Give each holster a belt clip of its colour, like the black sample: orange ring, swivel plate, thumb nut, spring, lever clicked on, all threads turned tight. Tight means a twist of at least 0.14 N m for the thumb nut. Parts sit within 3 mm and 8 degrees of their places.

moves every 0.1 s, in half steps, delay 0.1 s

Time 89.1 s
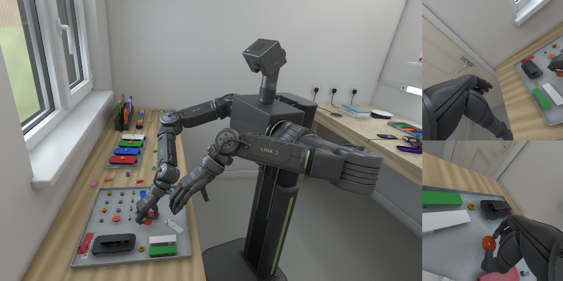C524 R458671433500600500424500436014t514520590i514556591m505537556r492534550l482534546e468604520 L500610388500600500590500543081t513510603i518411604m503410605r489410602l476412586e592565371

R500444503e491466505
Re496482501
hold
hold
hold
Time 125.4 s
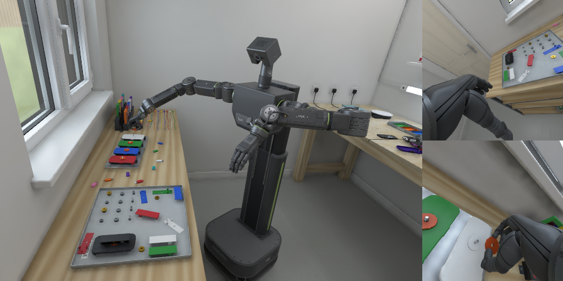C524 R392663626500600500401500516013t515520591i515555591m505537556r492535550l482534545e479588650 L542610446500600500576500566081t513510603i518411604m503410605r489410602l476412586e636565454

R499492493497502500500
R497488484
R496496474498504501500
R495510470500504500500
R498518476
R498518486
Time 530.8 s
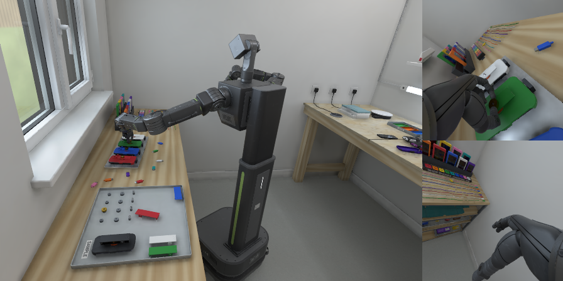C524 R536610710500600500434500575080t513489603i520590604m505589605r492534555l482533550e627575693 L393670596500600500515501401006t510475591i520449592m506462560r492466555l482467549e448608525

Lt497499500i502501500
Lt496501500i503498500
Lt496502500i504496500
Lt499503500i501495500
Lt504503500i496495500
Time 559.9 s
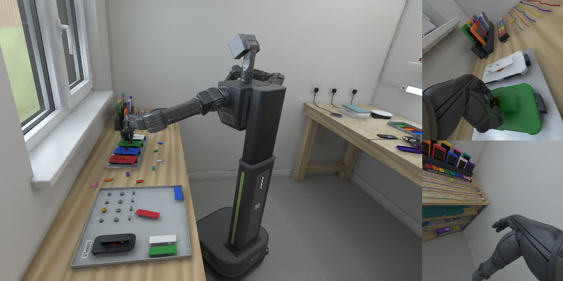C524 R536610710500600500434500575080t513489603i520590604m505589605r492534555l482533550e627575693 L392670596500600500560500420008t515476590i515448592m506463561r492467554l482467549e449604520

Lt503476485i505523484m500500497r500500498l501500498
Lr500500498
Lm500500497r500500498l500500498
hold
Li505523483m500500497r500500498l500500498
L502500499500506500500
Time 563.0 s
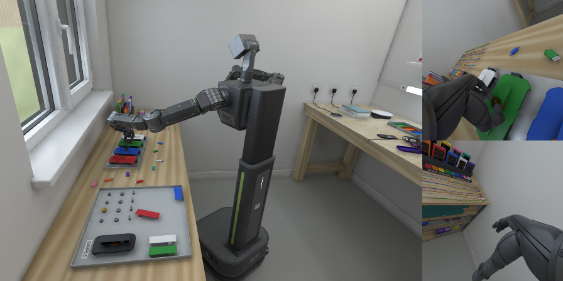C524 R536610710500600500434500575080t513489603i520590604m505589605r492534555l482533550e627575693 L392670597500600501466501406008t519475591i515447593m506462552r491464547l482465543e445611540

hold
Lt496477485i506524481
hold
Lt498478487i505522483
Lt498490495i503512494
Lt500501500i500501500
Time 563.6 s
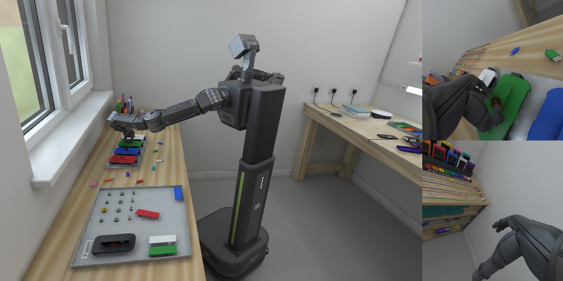C524 R536610710500600500434500575080t513489603i520590604m505589605r492534555l482533550e627575693 L392670597500600501467501406008t519475591i515447593m506462552r491464547l482465543e445611540

Li499499500
Lt500502500i499498500
Lt500503500i499497500
Lt500505500i499496499
Lt498505500i499493499m500501504r500500503l500500502
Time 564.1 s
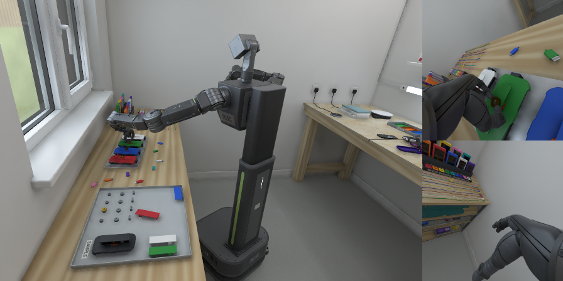C524 R536610710500600500434500575080t513489603i520590604m505589605r492534555l482533550e627575693 L392670597500600501466501406012t519478591i514444593m506462552r491464547l482465543e445611540

Lt497503500i500496499m500501505r500501503l500501503
Lt497501500m500500506r500501506l501502505
Lt497500500m500500505r500501504l500501503
Lm499500505r500501504l500500502
Ll500500501
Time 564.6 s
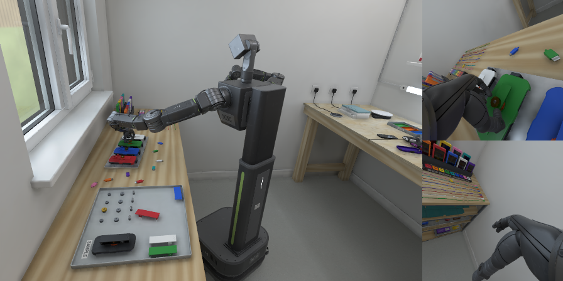C524 R536610710500600500434500575080t513489603i520590604m505589605r492534555l482533550e627575693 L392670597500600501466501406017t515481591i514440592m506463560r492466553l482467548e444611540

Ll501500501
Lr500500501l500500501
Ll500500501
Ll500500501
L503496497
L503486497498500501500
L505474496497502500500t500501500i500499500
L504454499e495478488
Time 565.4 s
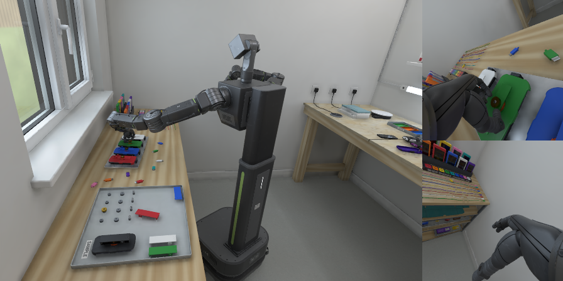C524 R536610710500600500434500575080t513489603i520590604m505589605r492534555l482533550e627575693 L392669597500600500466500406017t514481591i514440592m505463562r492466555l482467550e444611540

L504448499e493470485
L504458499
L503478497500500500500
hold
hold
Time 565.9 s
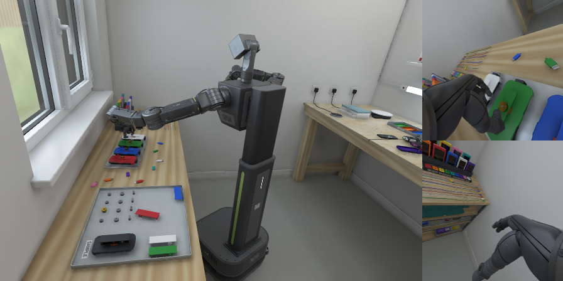C524 R536610710500600500434500575080t513489603i520590604m505589605r492534555l482533550e627576693 L392662596500600499465499406019t514482591i514439592m505463562r492466555l482467550e443606537

hold
B499500505
B498501516
B496503532
B495504547
B493505559
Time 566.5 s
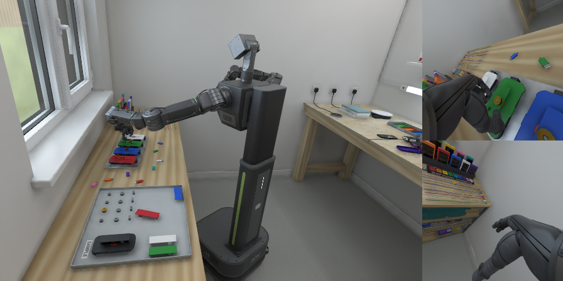C524 R530610708500600500430500572080t513489603i520590604m505589605r492534555l482533550e622576694 L392661588500600499470499405019t514482591i514439592m505463562r492466555l482467550e445606531

B492505567
B490506573
B490506575
B491506574
L503498500 B492505569
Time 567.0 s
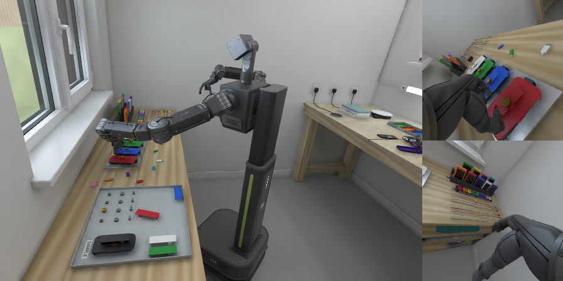C524 R500610690500600500415500553080t513489603i520590604m505589605r492534555l482533550e593576699 L395662540500600499493499400019t514482591i514439592m505463562r492466555l482467550e461606498

B492505562
B493504551
B495503537
B498502522
hold
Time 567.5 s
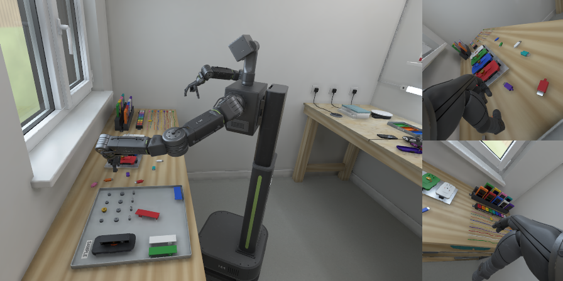C524 R479610670500600501406500534080t513489603i520590604m505589605r492534555l482533550e568576698 L407662502500600500514500401019t514482591i514439592m505463562r492466555l482467550e480606474

hold
hold
hold
hold
hold
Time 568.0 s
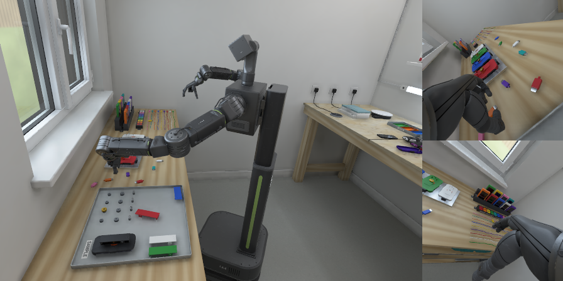C524 R478610669500600500406500533080t513489603i520590604m505589605r492534555l482533550e566576698 L408662500500600499515499401019t514482591i514439592m505463562r492466555l482467550e481606473

hold
hold
L503492482500488500500
L503484461501474502500
L504482431501456502500
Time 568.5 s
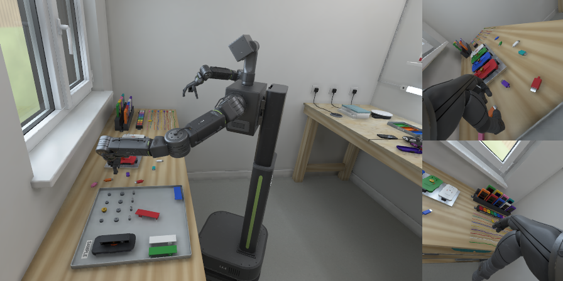C524 R478610669500600500406500533080t513489603i520590604m505589605r492534555l482533550e566576698 L408662499500600499517499401019t514482591i514439592m505463562r492466555l482467550e481606472

L504484410501442502500
L505488395500434500500
L504492391500428500500
L504496391500428500500
L504502391498428501500
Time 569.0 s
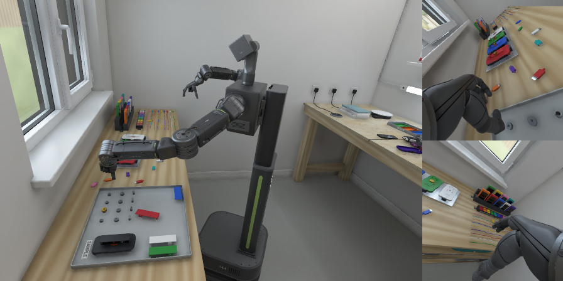C524 R478610668500600500406500533080t513489603i520590604m505589605r492534555l482533550e566576698 L408659482500600500553500415019t514482591i514439592m505463562r492466555l482467550e490601462

L504512391498428501500
L504522391498430501500
L505536401498436501500
L504546415498444501500
L503546442498462501500
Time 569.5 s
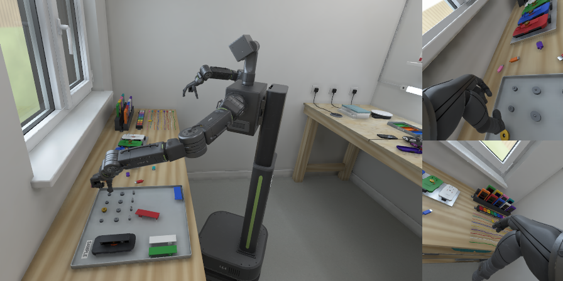C524 R478610668500600500406500533080t513489603i520590604m505589605r492534555l482533550e566576698 L408662459500600500587500451019t514482591i514439592m505463562r492466555l482467550e497597457

L504540468498478501500
L502526487
L503512497
hold
L503498500500500500500
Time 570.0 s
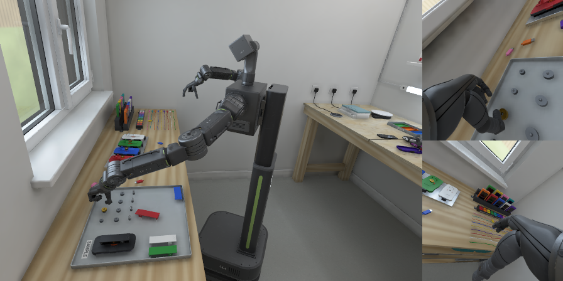C524 R478610668500600501406500533080t513489603i520590604m505589605r492534555l482533550e566576698 L408670452500600500594500467019t514482591i514439592m505463562r492466555l482467550e497600457

hold
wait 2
L506502498
L509504492
L511510488
L511512488
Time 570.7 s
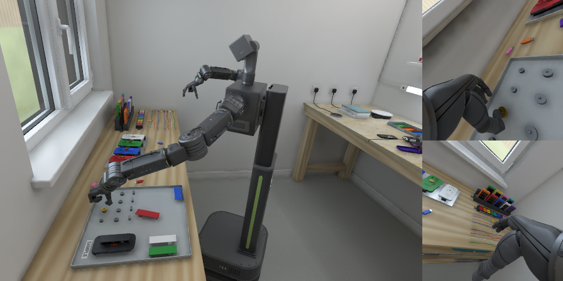C524 R478610669500600501406500533080t513489603i520590604m505589605r492534555l482533550e566576698 L409670451500600500594500467019t514482591i514439592m505463562r492466555l482467550e497600457

L511518491
L508522494
L505526496
L503528500
L503526500
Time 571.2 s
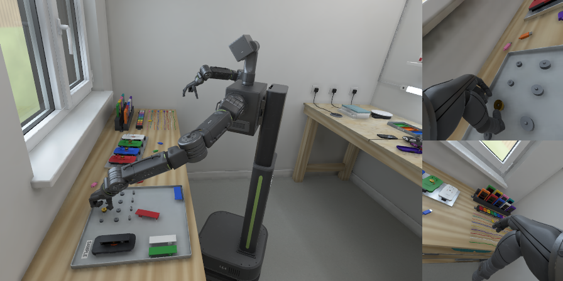C524 R478610668500600501406500533080t513489603i520590604m505589605r492534555l482533550e566576698 L410675449500600500594500467019t514482591i514439592m505463562r492466555l482467550e497603458

L503520500
L503514500
hold
hold
hold
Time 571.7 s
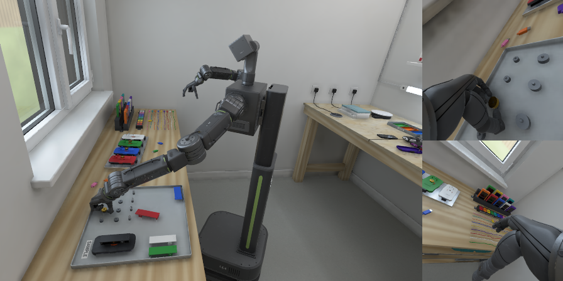C524 R478610668500600501406500533080t513489603i520590604m505589605r492534555l482533550e566576698 L410679449500600500594500467019t514482591i514439592m505463562r492466555l482467550e496606460

Lt500497500i500503500
Lt500495500i500505500
Li500505500
Li500505500
Li501505500
Lt501498500i501506500
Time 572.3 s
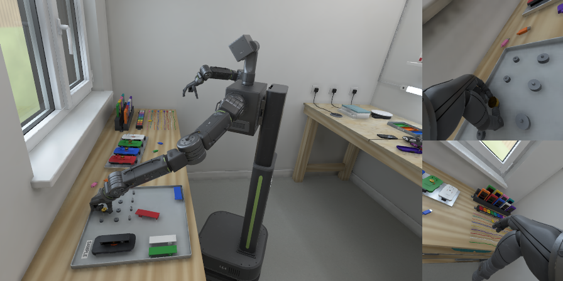C524 R478610668500600501406500533080t513489603i520590604m505589605r492534555l482533550e566576698 L410679449500600500594500467011t514477591i514445592m505463562r492466555l482467550e496606460

Lt501498500i501506500
Lt500500499i500501499
Lt500497498i501503497m500500499r500500499l501500499
Lm501500497r500500497l501500498
Lt500495498i500505498
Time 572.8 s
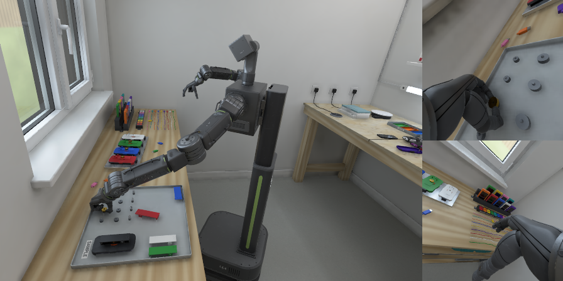C524 R478610668500600501406500533080t513489603i520590604m505589605r492534555l482533550e566576698 L410679449500600500594500467008t514477590i515448591m505463562r492466555l482467549e496606460

L501494502t500496499m500500497l500500498
L501488502t500497499m500500497r500500498l500500498
L503474500r500500498e502476490
L503462500m500500497r500500498l500499498
L503442500
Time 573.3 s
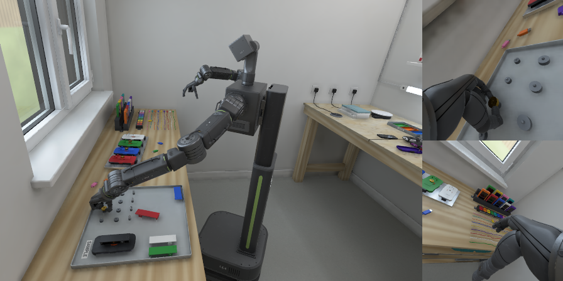C524 R478610668500600501406500533080t513489603i520590604m505589605r492534555l482533550e566576698 L410677449500600500594500467008t514476590i515448592m505463557r492467551l482467546e496605460

L503428500m500500498r500499498l500499498
L503422500
L503428500
L504448502
Lr500499499
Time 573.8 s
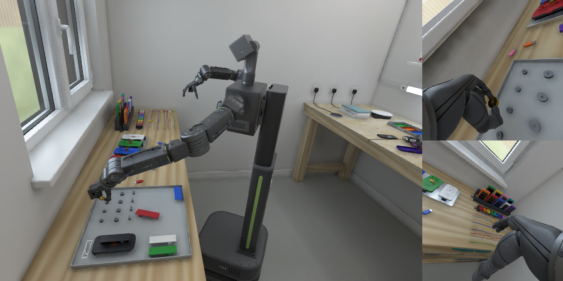C524 R478610668500600501406500533080t513489603i520590604m505589605r492534555l482533550e566576698 L410663449500600500595500467008t514476590i515448592m505463555r492466549l482466544e499595455

hold
hold
hold
B502497498
B508490491
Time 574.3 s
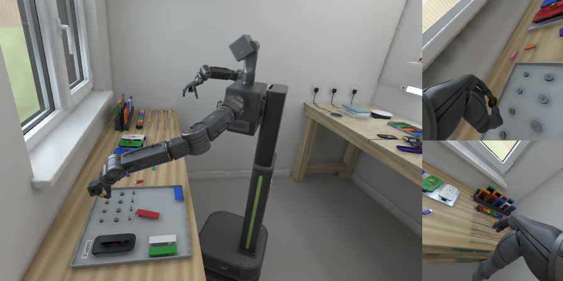C524 R478610668500600501406500533080t513489603i520590604m505589605r492534555l482533550e566576698 L410661449500600500594500467008t514476590i515448592m505463554r492465548l482466544e500593454

B516478482
B524467473
L499494511 B530458466
B535451460
B537448457
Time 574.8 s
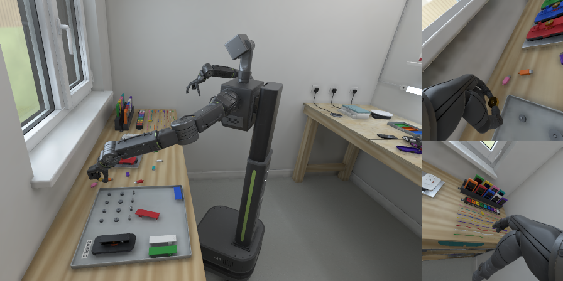C524 R482610694500600501409500541080t513489603i520590604m505589605r492534555l482533550e572576713 L395661481500600500591500459008t514476590i515448592m505463554r492465548l482466544e488592474

B537448458
B534452460
B530457465
B524466471
B518476480
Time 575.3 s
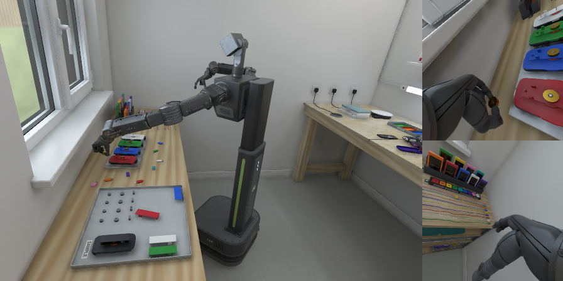C524 R494610735500600500416500554080t513489603i520590604m505589605r492534555l482533550e585576741 L378661537500600500585500447008t514476590i515448592m505463554r492465548l482466544e468593518

B509488490
hold
hold
hold
hold
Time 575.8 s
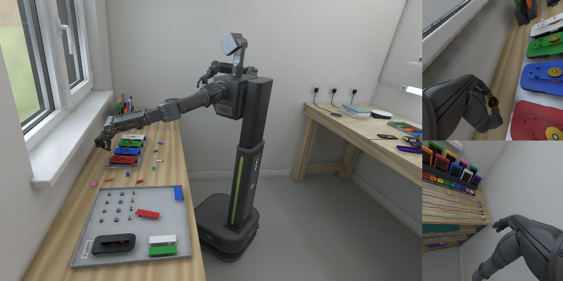C524 R497609741500600501417500556080t513489603i520590604m505589605r492534555l482533550e589576748 L376661546500600500583500444008t514476590i515448592m505463554r492465548l482466544e464593529

hold
hold
hold
hold
L508492525500508500500
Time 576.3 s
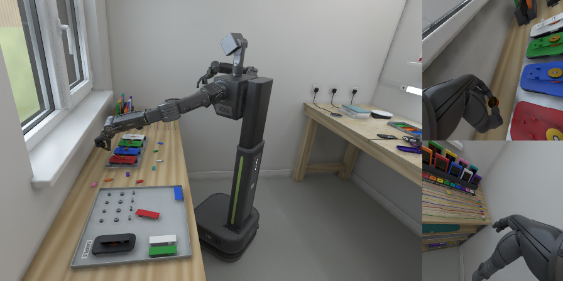C524 R497610742500600500417500556080t513489603i520590604m505589605r492534555l482533550e589576748 L376661547500600500583500444008t514476590i515448592m505463554r492465548l482466544e464593529

L513484555500518500500
L519480599500530500500
L525482628500540500500
L529488648501546502500
R503500500 L532492657503550500500
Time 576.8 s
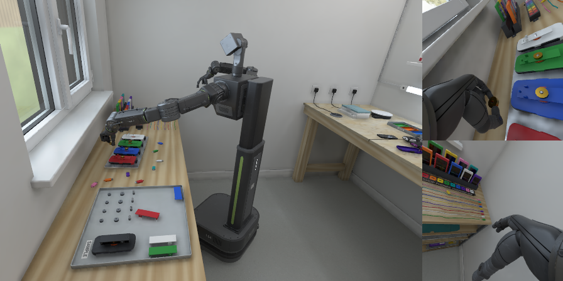C524 R497610742500600500417500556080t513489603i520590604m505589605r492534555l482533550e589576748 L379659563500600500572500431008t514476590i515448592m505463554r492465548l482466544e463593530

L531494660503550500500
L531498660502550499500
L532502657500550500500
L532508657500550500500
L529518648500548500500e461548578
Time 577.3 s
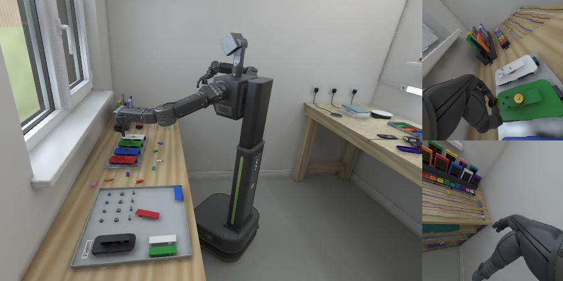C524 R496610742500600501417500556080t513489603i520590604m505589605r492534555l482533550e589576748 L385659595500600500544500410008t514476590i515448592m505463554r492465548l482466544e458601537

L528528634500542500500e463542579
L520532601501532502500
L515532564501520502500
L508522530501510502500
hold
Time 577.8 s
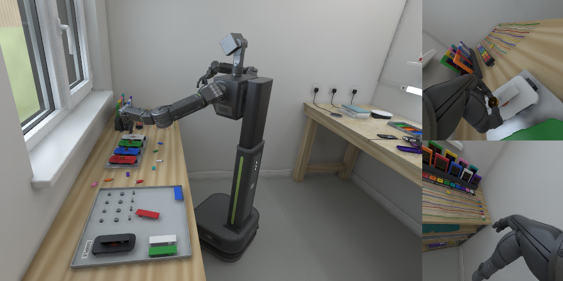C524 R497610742500600500417500556080t513489603i520590604m505589605r492534555l482533550e589576748 L389665617500600500521500402008t514476590i515448592m505463554r492465548l482466544e452609551

hold
hold
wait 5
L503498500
L504500502
L504502505
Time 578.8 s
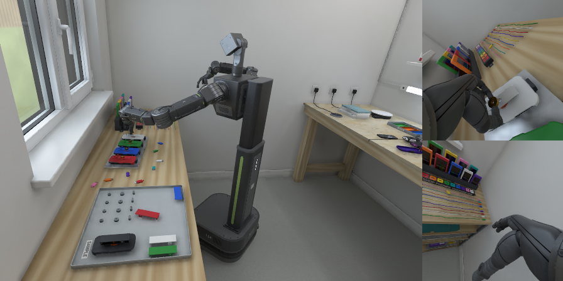C524 R497610742500600500417500556080t513489603i520590604m505589605r492534555l482533550e589576748 L389666618500600500520500402008t514476590i515448592m505463554r492465548l482466544e451610553

L505504509
L505504512
L506506513
L505506512
L505508509
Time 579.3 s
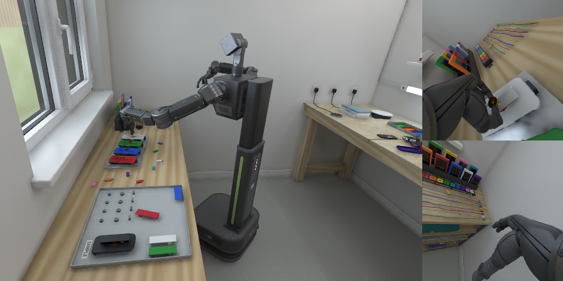C524 R497610742500600500417500556080t513489603i520590604m505589605r492534555l482533550e589576748 L390667620500600500520500402008t514476590i515448592m505463554r492465548l482466544e451611554

L504510505
L503510500
L502510499
L502506499
L503504500
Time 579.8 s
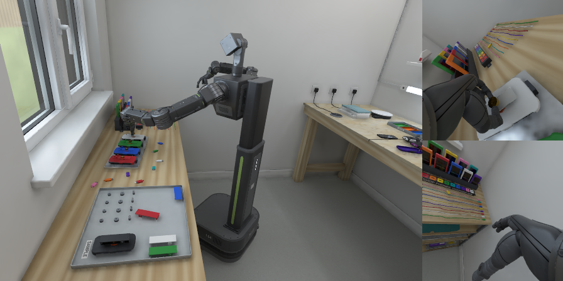C524 R497610742500600500417500556080t513489603i520590604m505589605r492534555l482533550e589576748 L390669621500600500520500402008t514476590i515448592m505463554r492465548l482466544e451612555

L503502500
L502502499
L502502499
hold
hold
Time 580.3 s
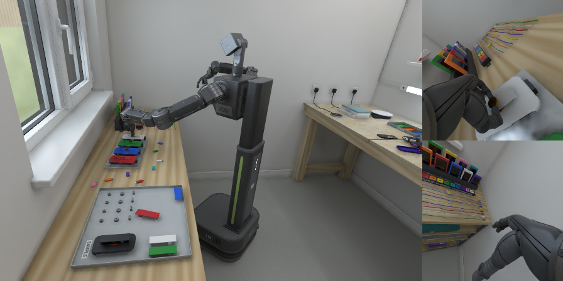C524 R497610742500600500417500556080t513489603i520590604m505589605r492534555l482533550e589576748 L390670621500600500520500402008t514476590i515448592m505463554r492465548l482466544e451613555

hold
Li501504499
Lt500499500i500502500
Lt500501500i500499500
hold
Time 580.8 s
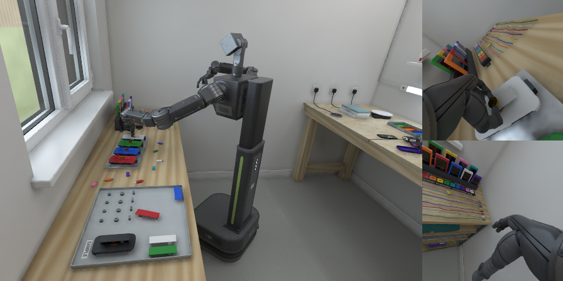C524 R497610742500600500417500556080t513489603i520590604m505589605r492534555l482533550e589576748 L390670621500600500520500402008t514476591i515447592m505463554r492465548l482466544e451613555

Lt500502499i500498499
Lt500503500i500498500
Lt499505500i499494500m500500501r500500501l500500501
Lm500500504r500501504l500501503
L502500499t500502500m500500505
Lm500500505r500500503l500500503
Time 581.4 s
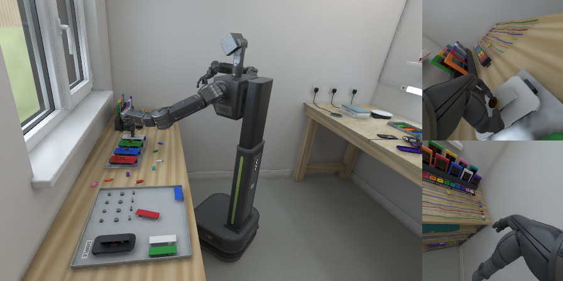C524 R497610742500600500417500556080t513489603i520590604m505589605r492534555l482533550e589576748 L390670621500600500520500402017t514481590i514441592m505463556r492465550l482466545e451613555

Lm500500504r500500503l500500502
L502496499500504500500r500500502
L502494499499510498500r500500502l500500501
Ll500500501
hold
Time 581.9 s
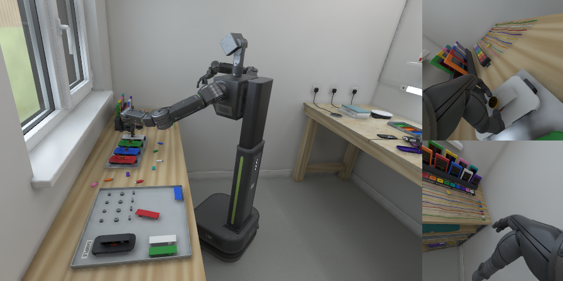C524 R497610742500600500417500556080t513489603i520590604m505589605r492534555l482533550e589576748 L390670621500600500518500402018t514482590i514440592m505463562r492466554l481466548e451613555

Lr500501501l501501502
Ll501501501
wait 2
Lt501495500i501506500
hold
Lt500496500i501506500
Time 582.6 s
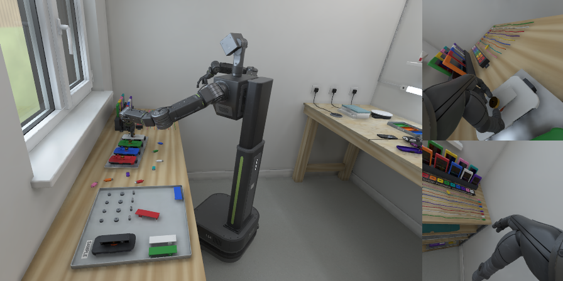C524 R497610742500600500417500556080t513489603i520590604m505589605r492534555l482533550e589576748 L390670621501600500516499401014t514480591i514443592m505463562r492467556l482467550e451613556

Lt500498500i501506500
Lt500498500i501506500
Lt500502500i500501499
Lt500499499i500503498m500500499r500500499l500500499
Lt500497498i500504497m500500497r500500497l500500498
Lt500495499i501505498
Lt500496499i501505498m500500497r500500497l501500498
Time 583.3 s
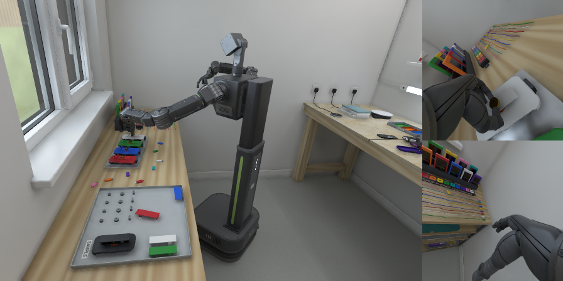C524 R497610742500600500417500556080t513489603i520590604m505589605r492534555l482533550e589576748 L390670621501600500516499401009t515477590i515449592m505463561r492467554l482467549e451613556

Lm500500497l501499498
Lr500500498
Lm500500497r500500498l500500498
hold
hold
Lm500499499r500499499l500499499
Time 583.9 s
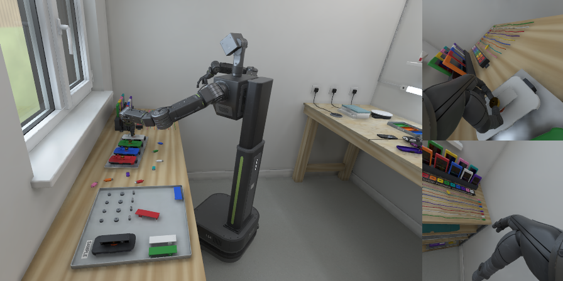C524 R497610742500600500417500556080t513489603i520590604m505589605r492534555l482533550e589576748 L390670621501600500516499401008t515476591i515448592m505463555r492467550l482467545e451613556

hold
hold
Lr499499499l500499499
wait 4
Li500502499m500500501r500500501l500500501
Lt500502500i500496500m500500502r500500502
Lt500503500i500495500m500500502l500501502
Lt501503500i500497500m500500502r500500502
Lm500500502
Lm500500502r500501502l501500501
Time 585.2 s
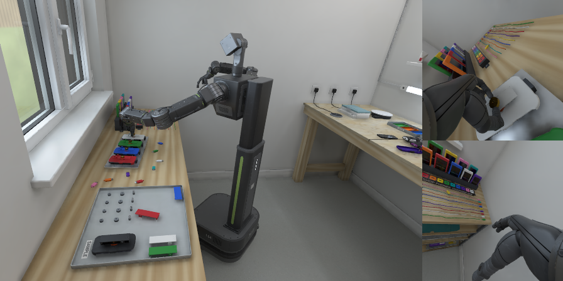C524 R497610742500600500417500556080t513489603i520590604m505589605r492534555l482533550e589576748 L390670621501600500516499401013t515479590i515444592m505462557r491465551l482466546e451613556

Lt501499500l501500501
Lt501497500i500503500m500500501
Lt500495499i500507499m500500501r500500501l500500501
Lt500493499i501509498
Lt498494499m500500501
Li501506498
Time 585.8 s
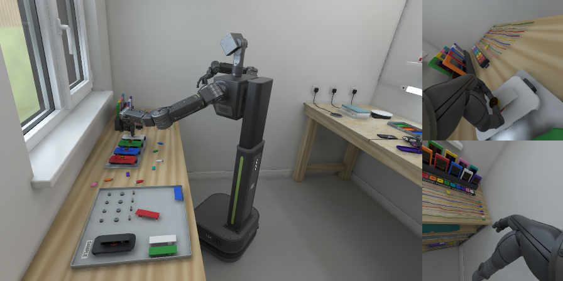C524 R497610742500600500417500556080t513489603i520590604m505589605r492534555l482533550e589576748 L390670621501600500516499401008t516476591i515448592m505463559r491466553l482466547e451613556

Lt497494498i502506497
Lt497494498i503506497r500500501
Lt496494498i503507497
Lt496493498i503507497
Lt497492498i503508497
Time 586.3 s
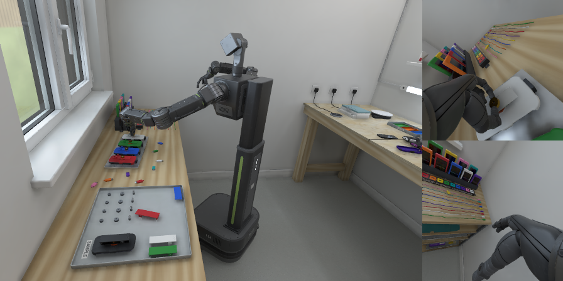C524 R497610742500600500417500556080t513489603i520590604m505589605r492534555l482533550e589576748 L390670621501600500516499401007t511475591i518448592m505462560r491466554l482466548e451613556

Lt498492498
Lt499492498i500508497l500500501
Lt497499500i501502500
Lt496502500i502498500
Lt497503500i502497500
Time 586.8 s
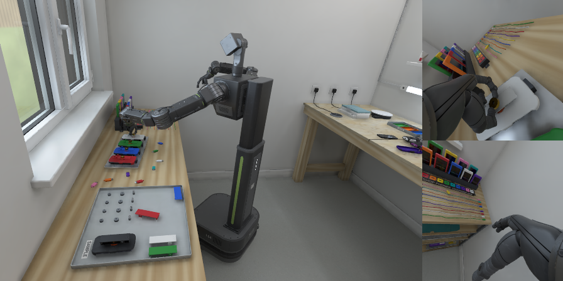C524 R497610742500600500417500556080t513489603i520590604m505589605r492534555l482533550e589576748 L390670621501600500516499401004t505473591i524451593m505462560r491466554l482466548e451613556

Lt500503500i500496500
Lt506503500i495495500m500500501
Lt511503500i491496500
Lt511503500i490497500
Lt507500499i494501499
